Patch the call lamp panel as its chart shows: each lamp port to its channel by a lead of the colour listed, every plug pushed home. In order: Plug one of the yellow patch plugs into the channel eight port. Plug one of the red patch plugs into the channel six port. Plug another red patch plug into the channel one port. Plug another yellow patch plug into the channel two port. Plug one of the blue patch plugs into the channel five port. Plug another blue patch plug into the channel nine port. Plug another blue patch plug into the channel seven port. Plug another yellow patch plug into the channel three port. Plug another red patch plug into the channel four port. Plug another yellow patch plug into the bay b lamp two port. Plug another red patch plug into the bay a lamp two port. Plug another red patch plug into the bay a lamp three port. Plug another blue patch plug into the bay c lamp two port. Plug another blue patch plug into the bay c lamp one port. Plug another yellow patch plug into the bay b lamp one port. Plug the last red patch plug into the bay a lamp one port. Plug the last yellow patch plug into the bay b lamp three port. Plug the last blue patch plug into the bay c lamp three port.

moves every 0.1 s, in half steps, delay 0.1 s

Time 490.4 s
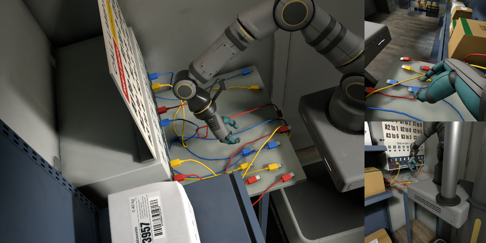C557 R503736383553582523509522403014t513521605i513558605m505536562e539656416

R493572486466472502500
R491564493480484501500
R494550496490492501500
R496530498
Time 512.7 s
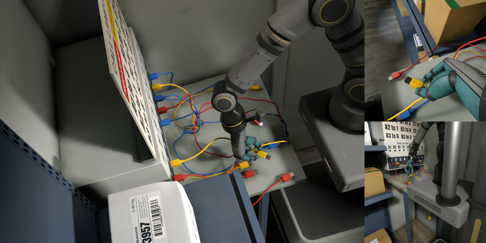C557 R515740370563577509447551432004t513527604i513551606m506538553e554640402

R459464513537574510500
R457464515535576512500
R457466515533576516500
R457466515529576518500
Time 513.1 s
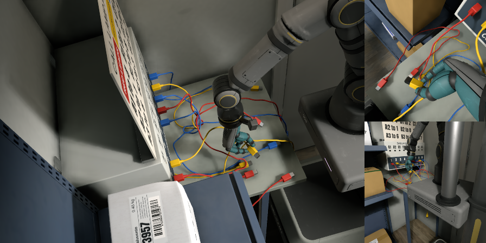C557 R509734372562579501425559470004t512527604i513551606m506538553e561636397

R459466515528576522500
R459464515524576525500
R459464513522576529500
R461466513518576531500
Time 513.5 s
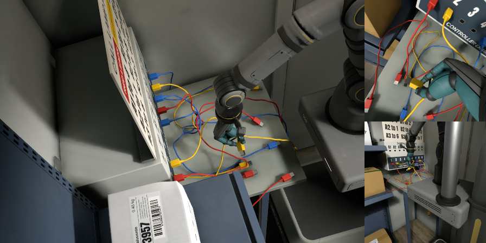C557 R502729374551585490415552512004t512527604i513551606m506538553e566635394

R461468513516576535500
R461472511515576539500
R458478507511574541500
R456482505509572544500
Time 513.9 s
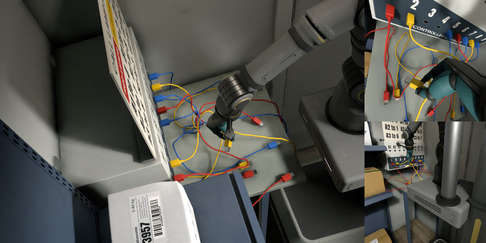C557 R495724375529594482421535551004t512527604i513551606m506538553e570633392

R456488503505570548500
R454492501503568550500
R454496499502566554500
R454498497498564554500
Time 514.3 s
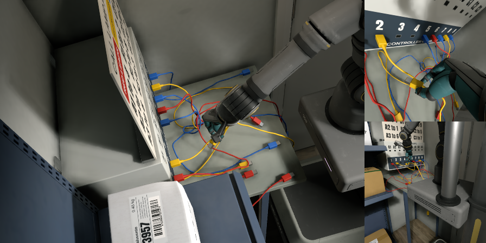C557 R488722376498598480440515579004t512528604i513551606m506538553e570634390

R454500495496560556500
R449502493495552552500
R443508492495540544500
R439512490496528532500
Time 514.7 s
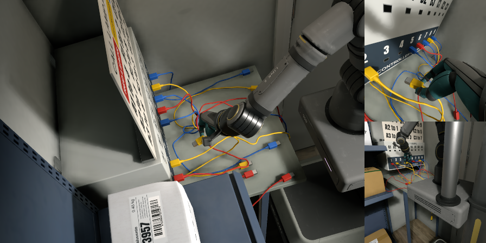C557 R480722375465593485466502594004t512528604i513551606m506538553e565635388

R439516490e439526488
R445516490499508510500
R457514493
R472510496
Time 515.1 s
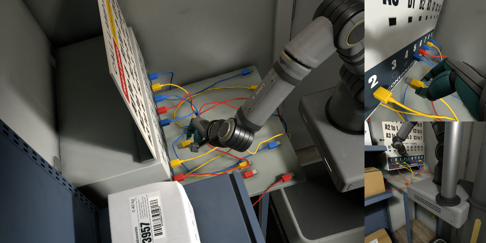C557 R470724374451587489478500598004t512528604i513551606m506538553e556639385

hold
hold
hold
hold
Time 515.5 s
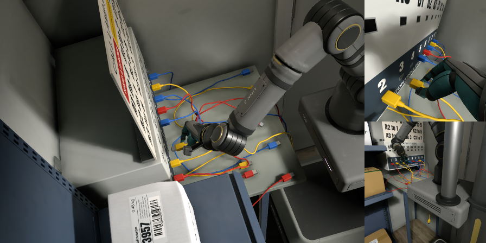C557 R466725373450586489479500598004t512528604i513551606m506538553e553641385

hold
hold
hold
hold
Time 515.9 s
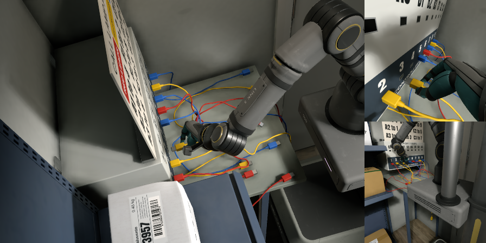C557 R466725373450586489478500598004t512528604i513551606m506538553e553641385

hold
R496498500500504500500
R492498499498506502500
R490498499
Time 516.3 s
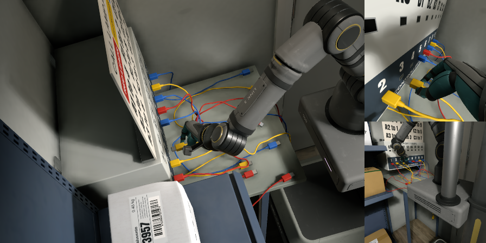C557 R466725373450586489479500598004t512528604i513551606m506538553e553641385

R488498499
R488498499500502500500
R488500499
R486500497
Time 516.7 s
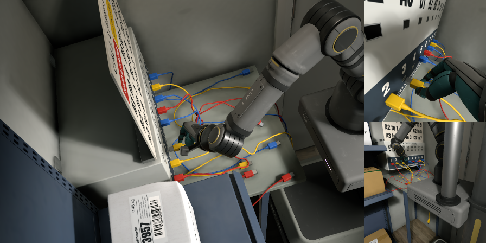C557 R465725373449586490481500598004t512528604i513551606m506538553e551641384

R486500497
R486498499
R488498499
hold
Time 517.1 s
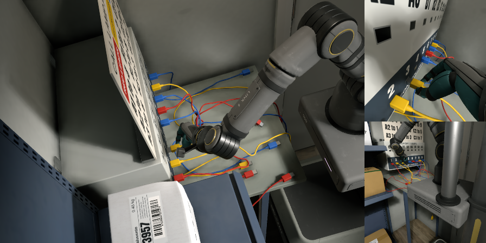C557 R463725372450586490481500598004t512528604i513551606m506538553e550642384

R492500499
hold
hold
hold
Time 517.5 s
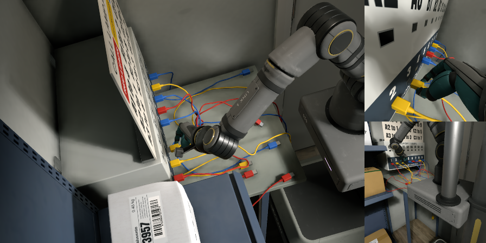C557 R462725372450586490482500598004t511528604i513551606m506538553e549643384

hold
hold
hold
hold
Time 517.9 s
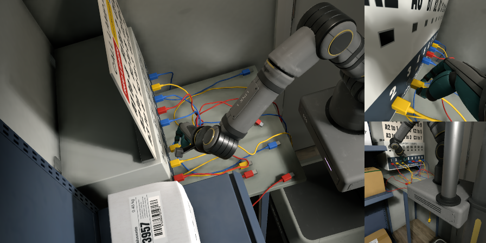C557 R462725372450586491482500598004t511528604i513551606m506538553e549643384

R494500498t504518494i503481492
R494500496t506529486i506470484m500500501
R491500493t508537479i509463476
R489500489t508537478i509463475
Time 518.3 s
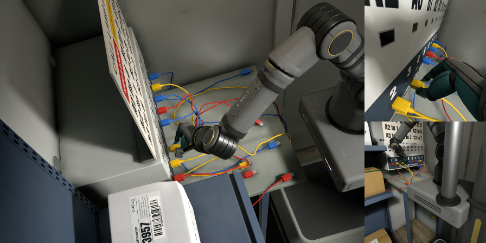C557 R462725372450586491482500598003t511528604i513550606m506538553e549643384

R487500487
R485500485m500500499
R481502483t507536479
R479502483
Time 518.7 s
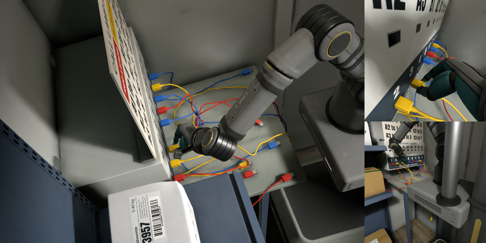C557 R461724371450586491482500598002t512530603i513551606m506538553e548644383

R475502486
R475502488
R477502489
R479500491
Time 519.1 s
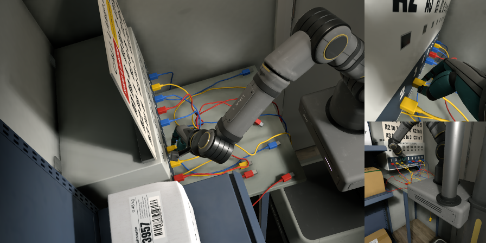C557 R460725370450586491483500598001t510532603i513554606m506538553e547645382

hold
Rt509533480
hold
hold
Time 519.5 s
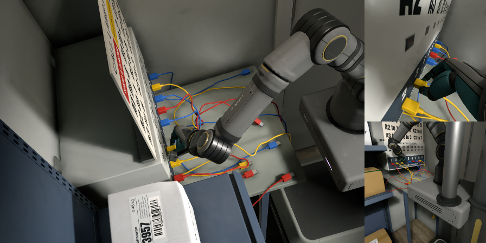C557 R459724370450586491483500598000t507533602i512554606m506538553e546645382

hold
hold
hold
hold
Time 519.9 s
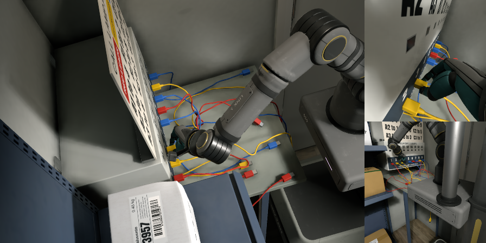C557 R459724370450586491483500598000t506533602i512554606m506538553e546645382

hold
hold
hold
hold
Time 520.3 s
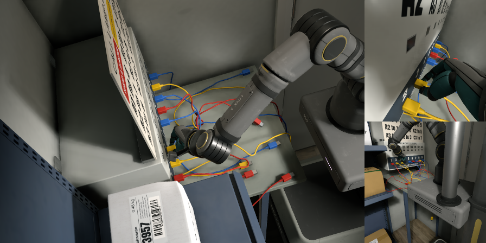C557 R459724370450586491483500598000t506533602i512554606m506538553e546645382

hold
hold
hold
hold
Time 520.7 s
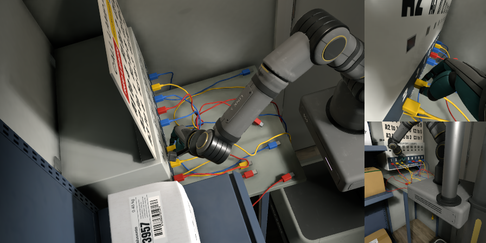C557 R459724370450586491483500598000t506533602i512554606m506538553e546645382

hold
hold
hold
hold
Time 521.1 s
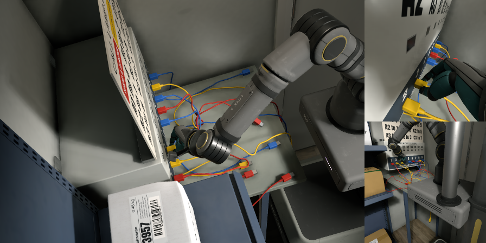C557 R459724370450586491483500598000t506533602i512554606m506538553e546645382

hold
hold
hold
hold
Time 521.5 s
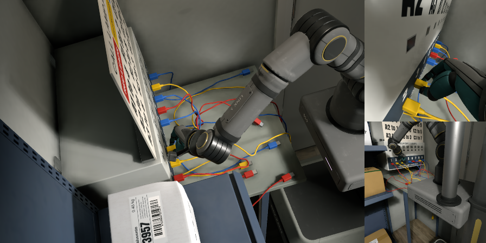C557 R459724370450586491483500598000t506533602i512554606m506538553e546645382

hold
hold
hold
hold
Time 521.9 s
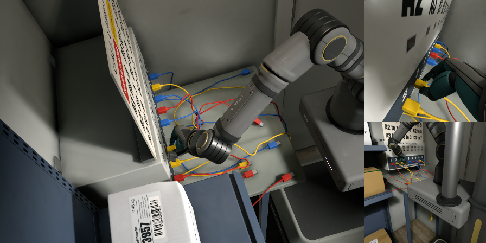C557 R459724370450586491483500598000t506533602i512554606m506538553e546645382

hold
hold
hold
hold
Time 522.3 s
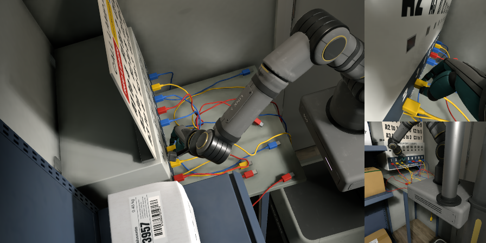C557 R459724370450586491483500598000t506533602i512554606m506538553e546645382

hold
hold
hold
hold
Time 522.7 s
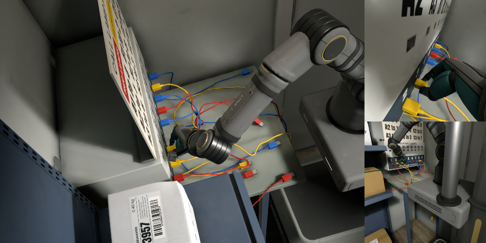C557 R459724370450586491483500598000t506533602i512554606m506538553e546645382

hold
hold
hold
hold
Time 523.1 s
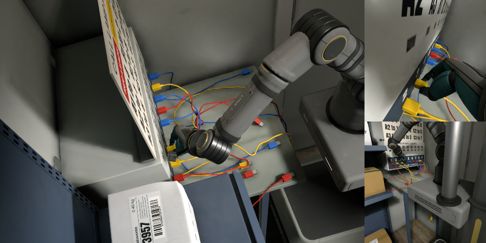C557 R459724370450586491483500598000t506533602i512554606m506538553e546645382

hold
hold
hold
hold
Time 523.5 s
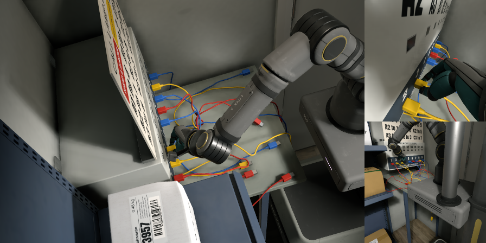C557 R459724370450586491483500598000t506533602i512554606m506538553e546645382

hold
hold
R488502495t506519492i505474490
R490502497t500502500i500497500
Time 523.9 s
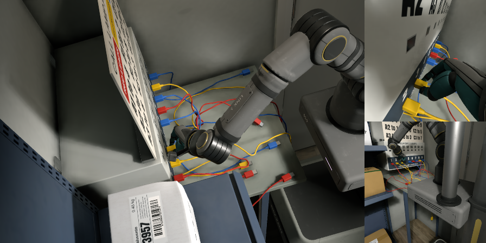C557 R459724370450586491483500598000t506533602i512554606m506538553e546645382

R494502500t500499500i500501500
R500502506t501500500i500499500
R509500511i500499499
R511500513t501501499
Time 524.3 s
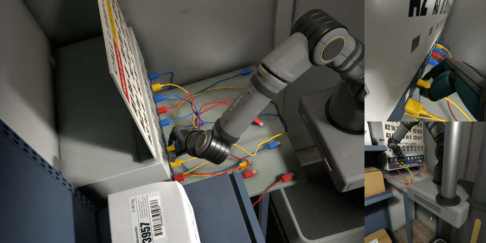C557 R458725370450586491482500598003t505531603i512557607m506538553e546645382

R509498511t501495500i500504499m500500501
R509496509t503491500i500506499m500500502
R512488507t505490501i500503500m500498506
R520480507t506493501i501500500m499499507
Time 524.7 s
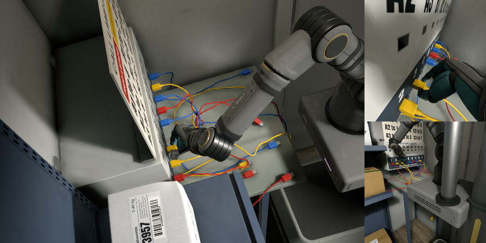C557 R459725371449586490481500598010t507525603i512559606m506538553e548644383

R533466508500498498500t503498501i500498500m499499506
R545456511502496494500m500501504
R555454510503490486500m500500502
R559460508506480476500i500499500
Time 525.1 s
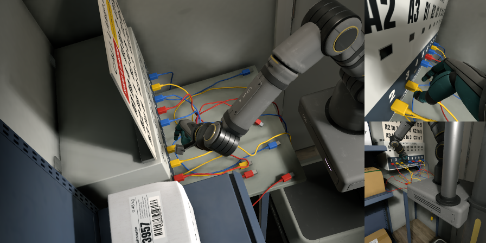C557 R464720372450586490481500598015t512520604i512559606m505536561e553641385

R556474504508468461500m500500501
R550488503509458451500
R546498499508450445500
R544502497508446443500
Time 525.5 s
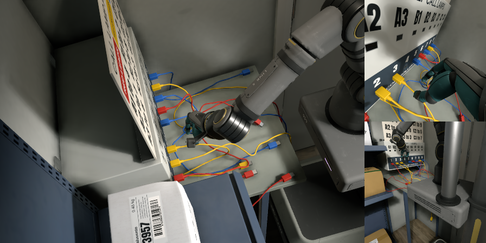C557 R473716373467593488467501594015t512520604i513559606m505536562e561636388

R542506495506442443500
R542506493504438444500
R542508495502436446500
R544508495498434446500
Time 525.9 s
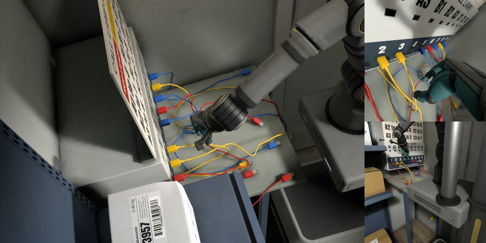C557 R481717372500599487442511581014t512520604i513558606m505536562e563635390

R544510495497434448500
R544510493495432450500
R544512491491432454500
R541514487489430457500
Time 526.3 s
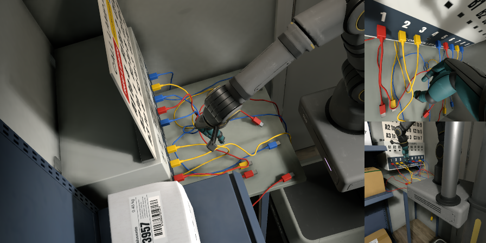C557 R489718372532594492423531557014t512520604i513558606m505536562e563635391

R539518483485430459500
R537522480483428459500
R537524480481428461500
R536526476478428463500e465516518
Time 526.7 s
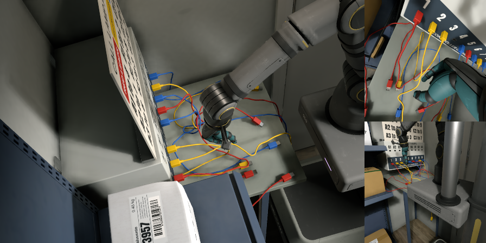C557 R497720369554584502418552523014t512520604i513558606m505536562e560636393

R536528476476428466500e463518520
R536528476472428468500
R536528476470428472500
R536528476466430474500
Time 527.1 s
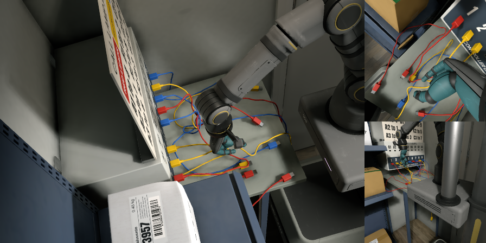C557 R503724366565574516427567485014t512520604i513558606m505536562e555639395

R539528477464430476500
R539528479462430476500
R539526481461430479500
R539526481457432481500
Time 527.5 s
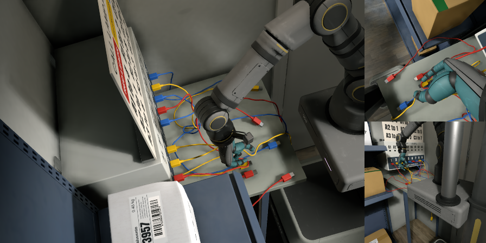C557 R509729363566569529450570448014t512520604i513558606m505536562e550642398

R541524483455434483500
R541524483451436485500
R539526485449436487500e469534540
R537528484447438489500e465540544
